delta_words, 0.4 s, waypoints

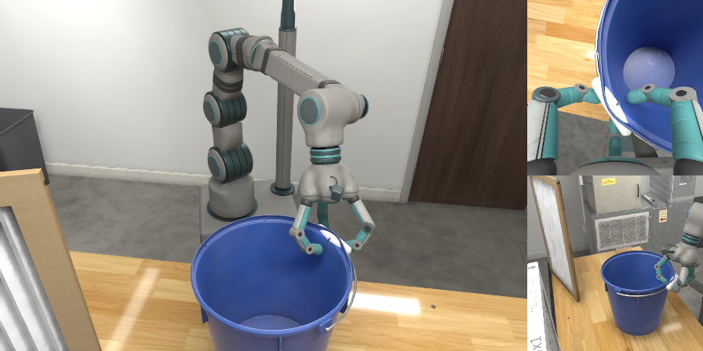R 136 582 632, 8 92 -39, -88 25 41, 46, tips 0 -33 161, 28 16 161, -28 16 161. Camera 810, 0 54 84, 100 0 0

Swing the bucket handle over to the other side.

R down 12 tipaway 0 close 1t500501500i500500500m500500500
